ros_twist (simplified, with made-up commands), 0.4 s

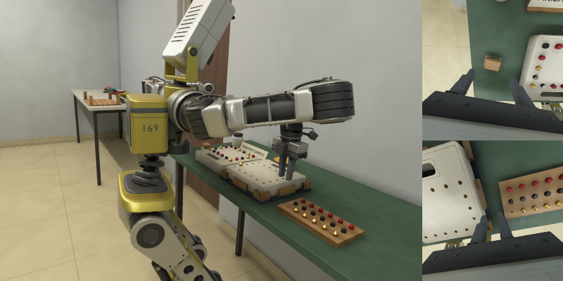R 358 -177 90, -1 1 -100, 19 -98 -1, 23. L 303 436 110, 0 0 -100, 0 -100 0, 76. Base. Camera -187 -879 429, 35 90 -27, 93 -35 5

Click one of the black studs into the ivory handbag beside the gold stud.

right_twist: {linear: {x: 0.026, y: -0.114, z: -0.076}, angular: {x: 0.00, y: 0.00, z: 0.00}}
right_gripper: {position: 0.023}
left_twist: {linear: {x: 0.000, y: 0.000, z: 0.000}, angular: {x: 0.00, y: 0.00, z: 0.00}}
left_gripper: {position: 0.076}
cmd_vel: {linear: {x: 0.000, y: 0.000}, angular: {z: 0.000}}
